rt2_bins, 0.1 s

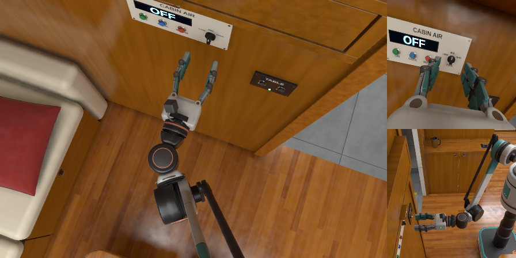R 799 409 1288, 100 0 0, 0 -100 0, 60. Camera 469 311 2126, 20 7 -98, 34 -94 1

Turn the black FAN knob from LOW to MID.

0 120 128 127 128 128 128 128
